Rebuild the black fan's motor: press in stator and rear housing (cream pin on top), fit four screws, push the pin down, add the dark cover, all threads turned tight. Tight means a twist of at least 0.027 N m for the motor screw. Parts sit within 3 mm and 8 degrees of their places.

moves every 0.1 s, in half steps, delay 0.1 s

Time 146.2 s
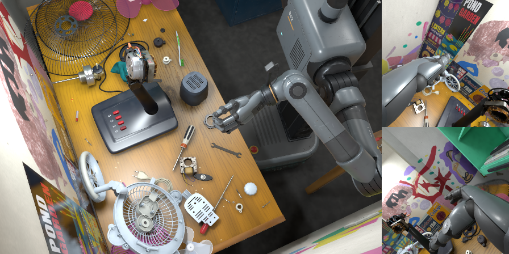C568 R514773502468501405406491531096t517487622i529606624m506607625r487540567e639782554 L531747364417544534533489594000t567405579i527419605m506415611r484420607e639751314

R485496475517502515500 L465486500505516508500
R471490452529506525500t500507502i500495501m500495500 L436480498508528517500
R458486427539512536500t500503501i500498500m500499500 L408478501508538529500
R457484420539516540500t500516504i499491502m500493501r500500498 L404484500507538535500
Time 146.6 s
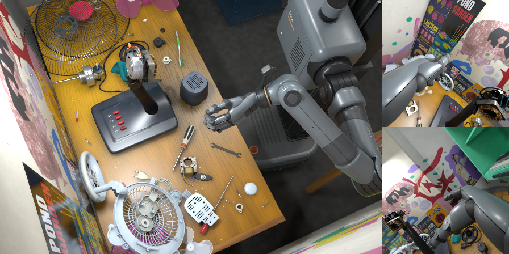C568 R509772495465512407409473531092t517493623i528600625m506602625r487540567e630790554 L521744365420535548548488587000t567405579i527419604m506415611r484421605e637752314

R463486426532518536500t500499500i500499500m500497500r500500499 L416494503504532535500e478470501
R471486433528518531500t500508501i500495501m500494500 L429500506501528533500e472468500
R475486433528520531500t501526501i499486501m500486499r500501498 L433504506499528532500e453516493
R477488430528520531500t500496498i500502499m500502499r500500501 L432510508497530531500e434552490
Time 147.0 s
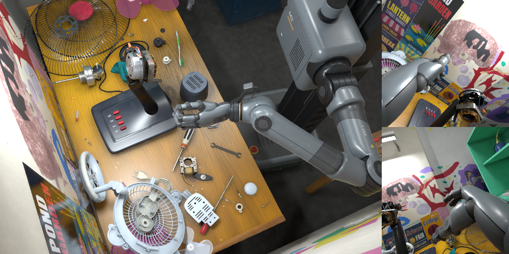C568 R500770480448523417424443532077t517502626i528595626m506595625r487540566e616803549 L504742367428516568569501573000t567405579i527419604m506415611r484421605e631749313

R478488424526520530500m500507500e432550461 L430518511496532530500
R484490439520516524500e444538468 L440518515495528523500
R492492460515512518500e461524476 L457506509497520517500
R497494470512510514500e473518479 L470498503497516512500
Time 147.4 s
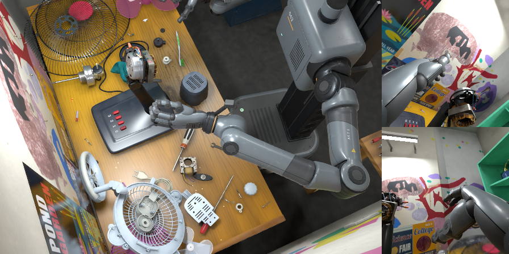C568 R495768466433525430441424529086t517496623i528598625m506599625r487540567e604812542 L491746370442505582581517556000t567405579i527419604m506415611r484421605e618748313

R499496471511508513500t500499500i500501500e476516478 L473500498499514509500
R496496467512508514500 L472502497500514507500
R494496468511508513500 L468506499499516506500
R494494459516510517500 L466502503498518508500
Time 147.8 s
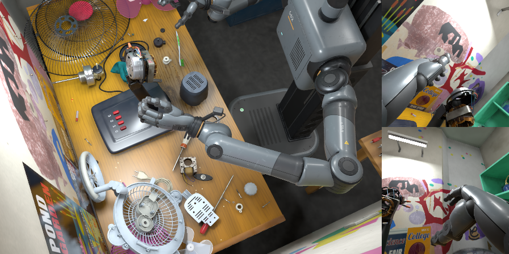C568 R494766459426523437452416526088t517495623i528599625m506599625r487540567e599815537 L485746371452502588586523547000t567405579i527419604m506415611r484421605e609743315

R497494435526518527500e450522458 L461496502500522507500
R501494409534524540500e440524445 L461496502502524504500
R506494398539524544500e437518445 L475498499500516500500
R514498401542522547500
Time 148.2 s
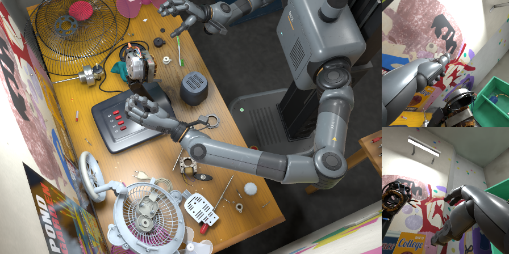C568 R493765444413516453476404512088t517495623i528599625m506599625r487540567e587820527 L478745372467500594591526532000t567405579i527419604m506415611r484421605e599741317

R524500407541520548500 L503498499500498500500
R531502411540516550500
R536506414540514550500
R535510423537512546500
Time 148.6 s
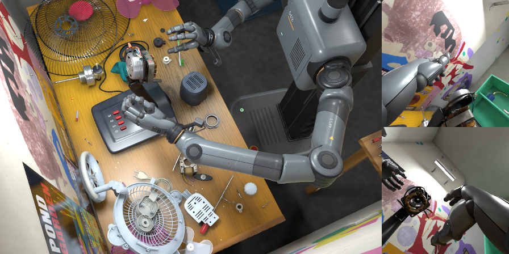C568 R498764425405495469511402482088t517495623i528599625m506599625r487540567e574819520 L478745371467500594591526532000t567405579i527419604m506415611r484421605e599741317

R529510440528506538500
R521506461521502527500
R510502483511502513500
hold
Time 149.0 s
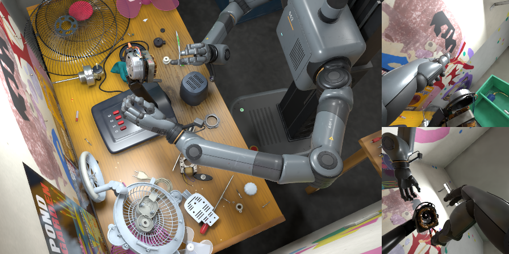C568 R503765413407477471533413463088t517495623i528599625m506599625r487540567e568816519 L478745371467500594591526532000t567405579i527419604m506415611r484421605e599741317

R500500500
hold
R495498497500498500500t500504500i500496500m500496500 L499498506
R477490488502496501500t500510502i500495501r500500499 L489494522500496500500
R459482482502496501500t500501500i500499500m500499500r500501500 L481492540500494500500
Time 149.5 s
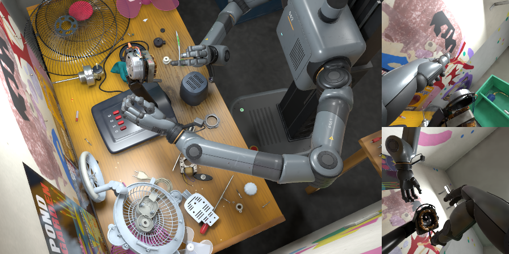C568 R503765412407476471534414463083t517497623i528596625m506597625r487540567e565815518 L477745372467500594591526532000t567405579i527419604m506415611r484421605e598741318

R450480479503496502500t500507501i500497501m500497500r500501500 L478494555500494500500
R451480477503494502500t501522500i499489501m500489500r500500498 L480496560500494500500
R452480478503494502500t500498500i500501500m500499500r500499500 L484500561
R460482481t500491499i500503499 L489500557
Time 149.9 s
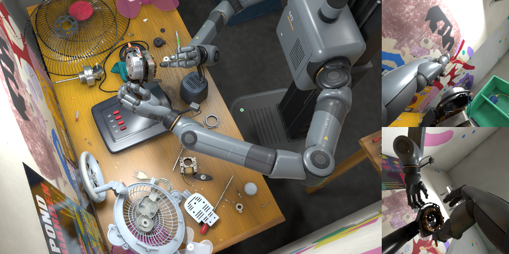C568 R492761407409475467537415462061t517512625i527589626m506590625r487541565e556809515 L473744384463500593590526536000t567405579i527419604m506415611r484421605e593745319

R477490488502498501500 L492502551
L495502544
Ri500501500 L496502537
L498502529
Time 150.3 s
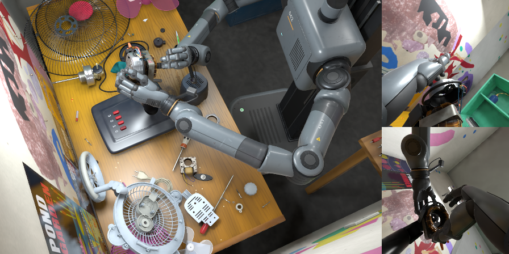C568 R488759405410475465538416462079t517499624i528594625m506594625r487540566e553807514 L471744394462500593589526536000t567405579i527419604m506415611r484421605e588749321

hold
L501502503
hold
hold
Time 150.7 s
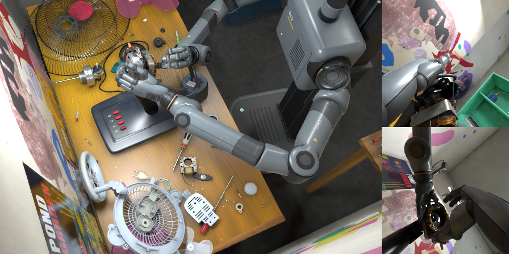C568 R488759405410475465538416462080t517499624i528595625m506595625r487540566e553807514 L471745397462500593589526536000t567405579i527419604m506415611r484421605e587750322

R492498498498502499500i500501500
R484496492t500507501i500497501m500496500r500501499
R479494488497504498500t500501500i500499500m500499500r500501500
R483494490t500507501i500497500m500496500e499508474
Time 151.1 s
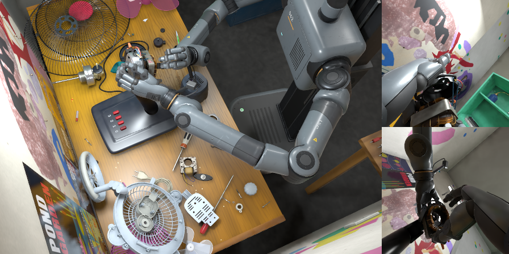C568 R486758405409475467537415462075t517502624i528594626m506593625r487540566e552808511 L471745397462500593589526536000t567405579i527419604m506415611r484421605e587750322

R490496494499502497500t501518500i499492500m500491499r500500498e502506485
Rt500498500i500502500m500501500r500500501e500502496
Rt500493498i500503499m500504500
Rt499492498i500503499m500505500
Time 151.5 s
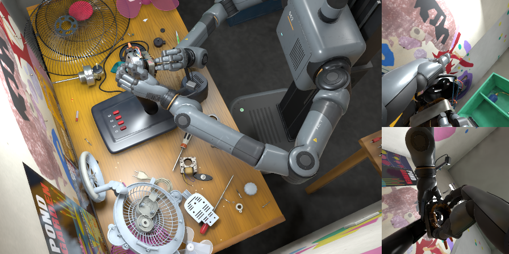C568 R484758403408477468535414463072t517504625i528592625m506591625r487541566e552808509 L471745397462500593589526536000t567405579i527419604m506415611r484421605e587750322

hold
Rt500499500m500501500
Rt500505500i500496500m500496500
Rt500507500i499494500m500495500
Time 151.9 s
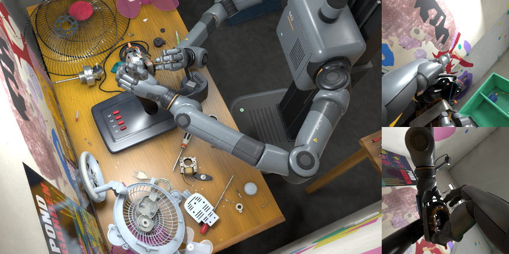C568 R484758403408476468535414463079t517498623i528594624m506594625r487541567e552808509 L471745397462500593589526536000t567405579i527419604m506415611r484421605e587750322

Rt500502500i499494500m500495500
Ri499494500m500495500
Ri499494500m500495500
Ri499494500m500495500
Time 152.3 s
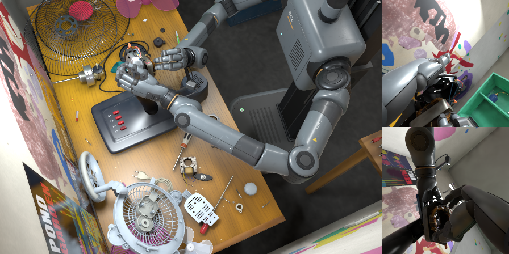C568 R484758403408477468535414462070t517500623i527586624m506588625r487541567e552808509 L471745397462500593589526536000t567405579i527419604m506415611r484421605e587750322

Ri499495500m500495500
Ri500495500m500495500
Ri500500501m500495500
Ri500501500m500499500
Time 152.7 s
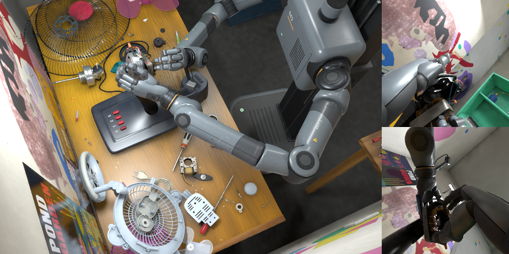C568 R484758403408476468535414463065t517499623i527581625m506582625r487541567e552808509 L471745397462500593589526536000t567405579i527419604m506415611r484421605e587750322

Rt500511501i500496500m500498500r500500499
Rr500500498
Rr500500497
Rm500497499
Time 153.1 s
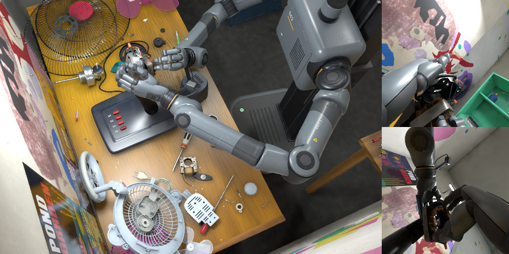C568 R484758403408477468535414463059t516504624i527580625m506581625r487541566e552809509 L471745397462500593589526536000t567405579i527419604m506415611r484421605e587750322

Rt501507500i500495499m500496499r500500498
Rt501508500m500496499
Rt501509500i500495500m500496500r500500498
Rt501507500i500496500m500497500r500500499
R500502500t500502500i500499500m500499500r500500501
R502502501t500499500i500501500m500501500
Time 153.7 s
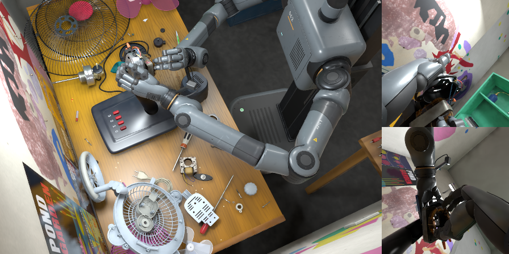C568 R484758404408476468535414462055t516507624i526578625m506578624r487541563e552809509 L471745397462500593589526536000t567405579i527419604m506415611r484421605e587750322

R507502504t500498500i500502500m500502500r500500501
R511504505t500497500i500502500m500503500
R516504505t500496500i500503500m500504500
R516502505503500502500t500493500i501511500m500511500r500500501
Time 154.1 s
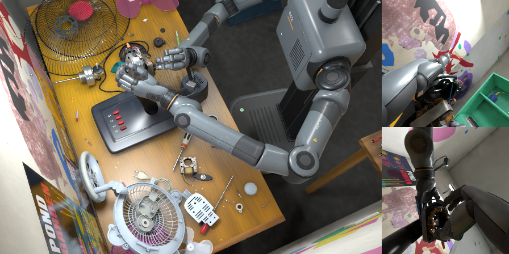C568 R486758404408477468535414462060t516505624i527581625m506581624r487541564e554809510 L471745397462500593589526536000t567405579i527419604m506415611r484421605e587750322

R510502503516504508500t501488500i501516500m500515500r500500502
R503500502530508511500t501485498i502518500m500518500
R501500503537510513500t501490498i501509500m500513500r500500502
R502498501538508514500t500496499i500505499
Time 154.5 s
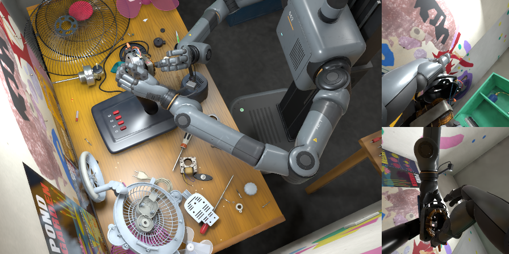C568 R487759405408476468538425445095t517490623i529601625m506601625r487541566e553808515 L471745397462500593589526536000t567405579i527419604m506415611r484421605e587750322

R502500501538508514500t500501500
R502500501538508514500
R502500501537508513500
R502498501537510513500
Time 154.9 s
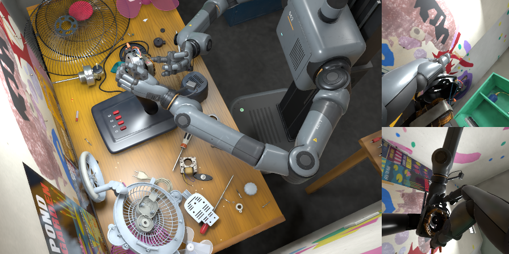C568 R488759405409477467540448425094t517491623i528599626m506603624r487541566e553806518 L471745397462500593589526536000t567405579i527419604m506415611r484421605e587750322

R502498501537510513500
R502500501534508514500
R500500500521504508500e511514486
hold
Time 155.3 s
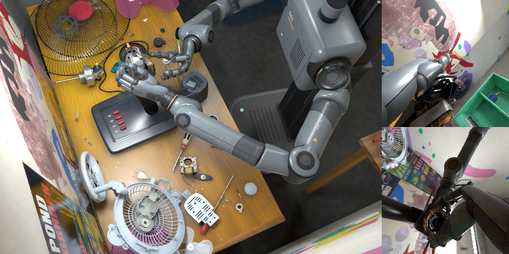C568 R488759405409477467539471413094t517491623i528599626m506603624r487541566e557811514 L471745397462500593589526536000t567405579i527419604m506415611r484421605e587750322

hold
hold
R497498498503488499500t500502501i500501499m500498500
R489498495505480499500e406342597
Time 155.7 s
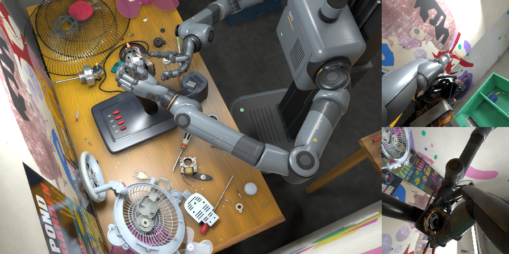C568 R488759404410477463542471414093t517491623i528599626m506603624r487541566e553805519 L471745397462500593589526536000t567405579i527419604m506415611r484421605e587750322

R475500503507478497500e408296589
R473498507507474497500e434296558
R471496508507474500500
R474494505508474498500
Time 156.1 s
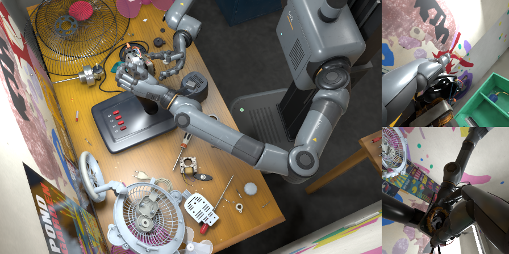C568 R483758405418479447557475421090t517493624i528596626m506601624r487541566e539766532 L471745397462500593589526536000t567405579i527419604m506415611r484421605e587751322

R478496498507482497500
R481496493
R485498486
R485496486
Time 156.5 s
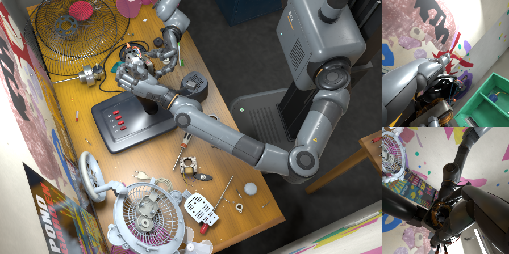C568 R478758403422482440562476426089t517493624i528596626m506601624r487541566e536756530 L471745397462500593589526536000t567405579i527419604m506415611r484421605e587750322

R491498492
R498498496i501505498
Ri501505498
R500500500i501506497
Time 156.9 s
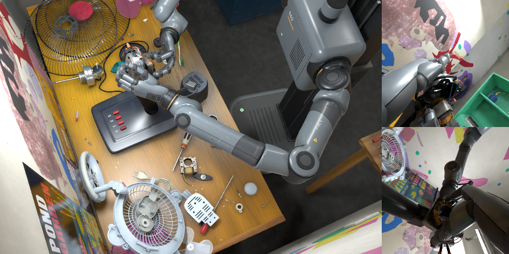C568 R477757402422482440562476425090t517493624i528597626m506601624r487541566e535755529 L471745397462500593589526536000t567405579i527419604m506415611r484421605e587750322

Ri501505498m500499500
Rt500504500i500500499m500495500
Ri500500499m500495500
Rt500504499i500501498m500495500
Rt500503500i501507498m500495500
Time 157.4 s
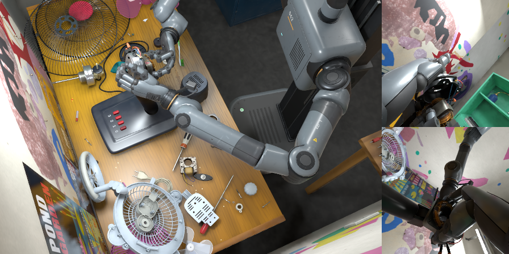C568 R477757402422482440562476425082t517497624i528596627m506596624r487541566e535755528 L471745397462500593589526536000t567405579i527419604m506415611r484421605e587750322

Rt500505500m500495500
Rt500506500m500495500
Rt499500500m500495500
Rt500499500m500495500
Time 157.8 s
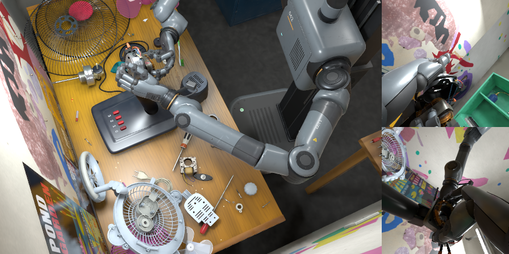C568 R477757402422482440562476425080t517500623i529602625m506591624r487541566e535755529 L471745397462500593589526536000t567405579i527419604m506415611r484421605e587750322

Rt500515501i499493502m500494500r500500499
Rt502538497i499482503m500486498r500500497
Rt504555488i498473502m500477495
Rt505553487i498478500m500473494r500500497
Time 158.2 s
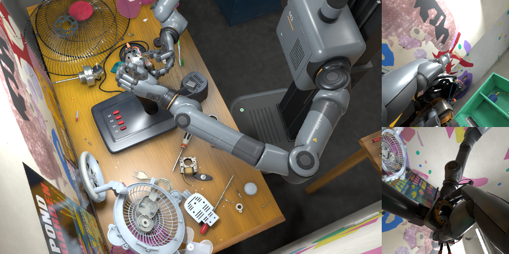C568 R477757403422482441562476425070t516504624i528591627m506591624r487541564e535755529 L471745397462500593589526536000t567405579i527419604m506415611r484421605e587750322

Rt505553487i499480500m500471494r500500497
Ri499481500r500500497
Ri499481500r500500497
Ri499481500r500500497
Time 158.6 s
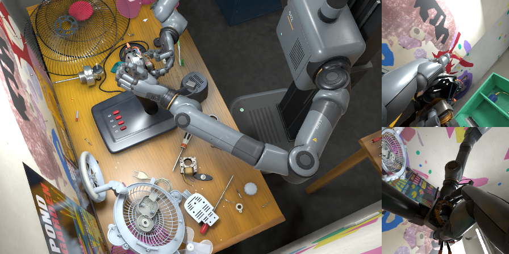C568 R477757403421482441562476425069t516505624i528591627m506591624r487541560e535755529 L471745397462500593589526536000t567405579i527419604m506415611r484421605e587750322

Rt505548489i499483500m500474495
Rt502523499i500492501m500488499r500501500
Rt500499500i500501500m500500501r500500502
Rm500501500
R503498499501500498500t500499500i500502500m500502500
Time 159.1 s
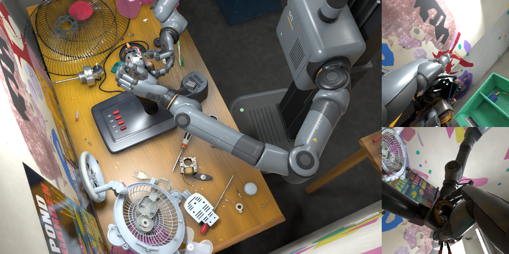C568 R477757403422482441562476425073t516502624i528592627m506591625r487541560e535755529 L471745397462500593589526536000t567405579i527419604m506415611r484421605e587750322

R503498502502502497500i500502500m500502499
R505500503505504496500t500499500i500503500m500503500
R505500503505506496500i500501500
R502500504503506495500i500498500
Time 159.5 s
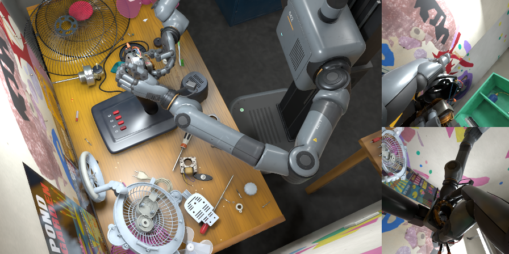C568 R478757403420485442560476423078t516500624i528595627m506594624r487541561e536755530 L471745397462500593589526536000t567405579i527419604m506415611r484421605e587750322

R502500504502506497500i500496500
R501500503t500497500i500500499m500502500r500500503
Ri500502499
hold
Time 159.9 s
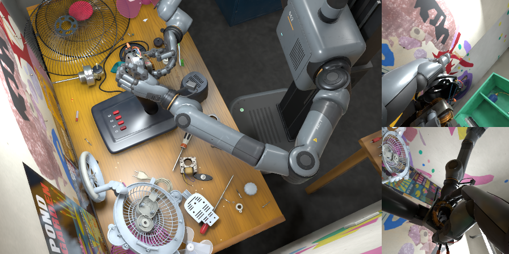C568 R478758403418488444557476421080t516498624i528593626m506596625r487541562e536757530 L471745397462500593589526536000t567405579i527419604m506415611r484421605e587750322

Rt501500500i500505499m500499500r500500504
Rt501504500i500500499m500495500
hold
Rt500504500i500497500m500495500
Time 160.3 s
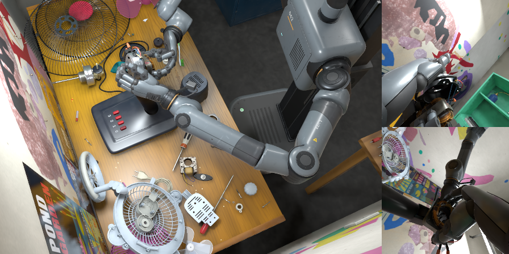C568 R478758403418488444557476421079t517499624i528595625m506593625r487541566e536757530 L471745397462500593589526536000t567405579i527419604m506415611r484421605e587750322

Rt500504500i500496500m500499500
Rt500504500m500501500
Rt500499500i500500499
Rt500513501i500495501m500492500r500500499
Rt502534497i499484501m500482498r500500497
Rt504551489i498474499m500474495
Rt504552487i498474498m500474494r500500497
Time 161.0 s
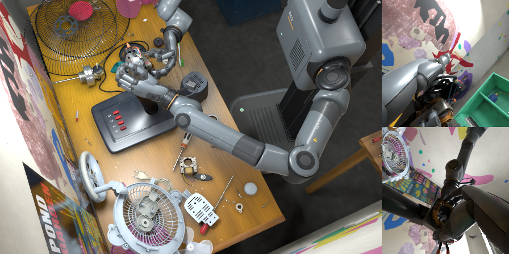C568 R478758404418488444557476421070t517505624i528591625m506591625r487541565e536757530 L471745397462500593589526536000t567405579i527419604m506415611r484421605e587750322

Ri498473498m500473494r500500497
Rr500500497
Rr500500497
Ri498473498r500500497
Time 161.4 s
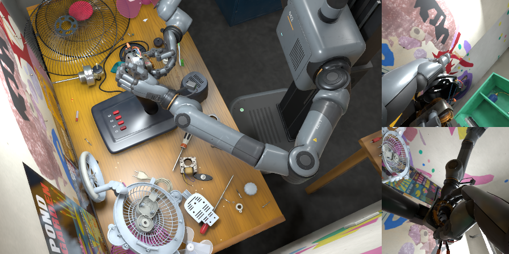C568 R478758404418488444557476421069t516505624i528591625m506591625r487541561e537757530 L471745397462500593589526536000t567405579i527419604m506415611r484421605e587750322

hold
R511498502502502504500t505551487r500501498
R524498503505508508500
R526492499508514514500
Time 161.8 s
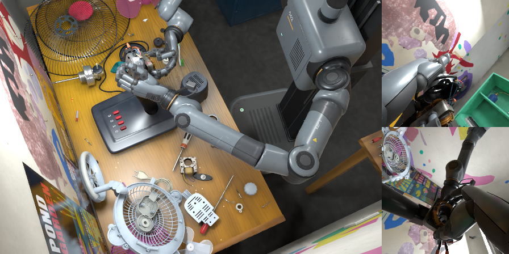C568 R480758404417487446555479419069t516505624i528591625m506591625r487542558e537760531 L471745397462500593589526536000t567405579i527419604m506415611r484421605e587750322

R519484495509516520500r500501499
R514478492510516522500
R512476491510516522500
R510474492511518521500e524616449
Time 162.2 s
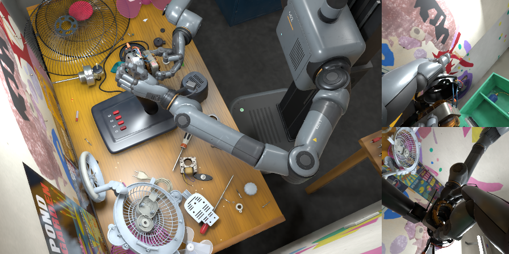C568 R483754402413479455547493412069t517505624i528591625m506591625r486543557e540781527 L471745397462500593589526536000t567405579i527419604m506415611r484421605e587750322

R509474494509518520500e523594444
R504478498505514515500
hold
hold
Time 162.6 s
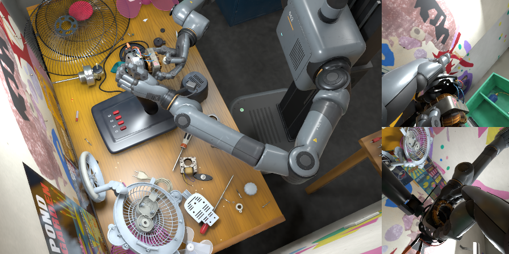C568 R484751402412473462539502408069t517505624i528591625m506591625r486543557e543794519 L471745397462500593589526536000t567405579i527419604m506415611r484421605e587750322

R502498501499500502500
R503496499
hold
hold
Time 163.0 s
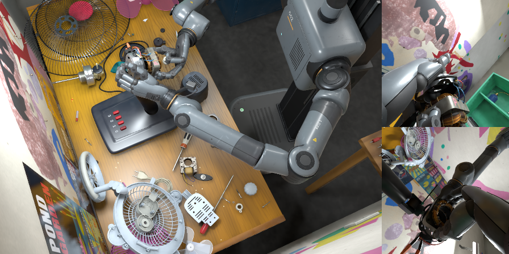C568 R484751402412472462539502408069t517505624i528591625m506591625r486543557e543794519 L471745397462500593589526536000t567405579i527419604m506415611r484421605e587750322

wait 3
R504496500
hold
R502496501
hold
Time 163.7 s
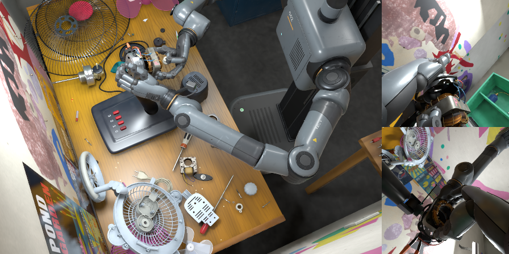C568 R484751402412472462539502408069t517505624i528591625m506591625r486543557e543794519 L471745397462500593589526536000t567405579i527419604m506415611r484421605e587750322

R500496500500498500500
R497492501499496497500 L505500499500498500500
R493490500499496497500 L507500497
R488490500499496497500 L509500496501498498500
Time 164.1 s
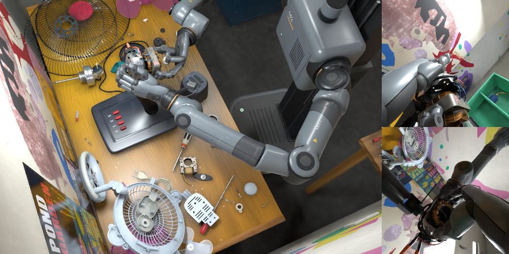C568 R483750402412473460541501409069t517505624i528591625m506591625r486543557e542791520 L471745397461500592589526537000t567405579i527419604m506415611r484421605e588751321

R486490496 L509500496
R487492494500500500500 L505500499498498499500
R489494495
hold
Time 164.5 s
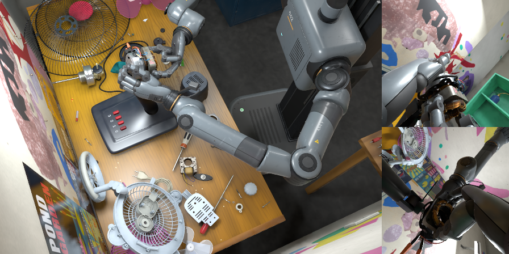C568 R480749401412474460542501409069t517505624i528591625m506591625r486543557e540787520 L472745396460501592589525538000t567405579i527419604m506415611r484421605e589751321

L502500501
R500496500
hold
hold
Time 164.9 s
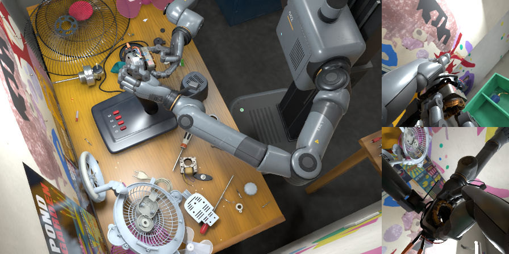C568 R480749400412474460541501409069t517505624i528591625m506591625r486543557e539786520 L472745396460501592589525538000t567405579i527419604m506415611r484421605e589751321

hold
hold
L503496502
hold
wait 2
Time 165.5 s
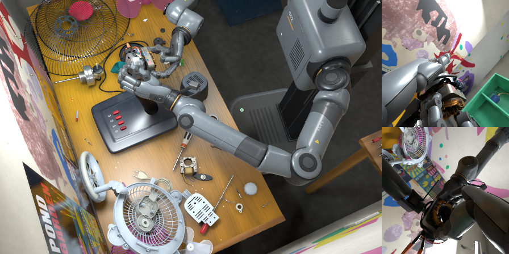C568 R480749400412474460541501409069t517505624i528591625m506591625r486543557e539786520 L472745396460501592589525538000t567405579i527419604m506415611r484421605e589751321

R497496498 L502500501
R491494495501500503500 L503500502
R488492493 L505500503
R489494495 L506500501
R494494499
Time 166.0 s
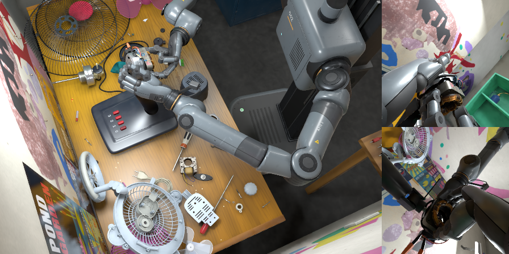C568 R477748399413473460541502409069t517505624i528591625m506591624r486543557e538783520 L473745396460501592589525538000t567405579i527419604m506415611r484421605e590752320

hold
hold
R493494496 L505500503r500502500
R487492494 L509500505
